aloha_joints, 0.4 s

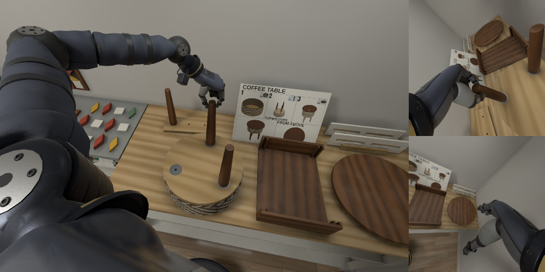R joints 108 72 -67 121 -93 97 -132, 442 -303 1450, 0 0 -100, 100 0 0, 96, tips 15 -12 123, 21 106 124, 4 106 125, -13 107 122, -28 104 102. L joints 95 69 -110 92 116 -44 -43, 542 337 1170, 0 1 -100, -61 79 0, 10, tips 19 -29 124, 15 -64 125, 6 -45 63, -10 -43 56, -22 -42 51. Torso joints 941. Base. Head 37 52. Camera 110 45 1646, 49 37 -78, 60 -80 0
[1.656, 1.203, -1.913, 1.611, 2.019, -0.774, -0.743, 0.11, 0.019, -0.029, 0.124, 0.015, -0.064, 0.125, 0.006, -0.045, 0.063, -0.010, -0.043, 0.056, -0.022, -0.042, 0.051, 1.880, 1.257, -1.177, 2.116, -1.621, 1.686, -2.305, 1.00, 0.015, -0.012, 0.123, 0.021, 0.106, 0.124, 0.004, 0.106, 0.125, -0.013, 0.107, 0.122, -0.028, 0.104, 0.102, 0.941, 0.000, 0.000, 0.000, 0.648, 0.901]

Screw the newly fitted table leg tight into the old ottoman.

[1.547, 0.982, -1.779, 1.216, 2.301, -1.330, -1.619, 0.00, 0.019, -0.062, 0.110, 0.021, -0.031, 0.109, 0.006, -0.045, 0.062, -0.010, -0.043, 0.056, -0.022, -0.041, 0.051, 1.883, 1.254, -1.176, 2.113, -1.619, 1.689, -2.306, 1.00, 0.015, -0.012, 0.123, 0.021, 0.106, 0.124, 0.004, 0.106, 0.125, -0.013, 0.107, 0.122, -0.028, 0.104, 0.102, 0.939, 0.000, 0.000, 0.000, 0.647, 0.901]
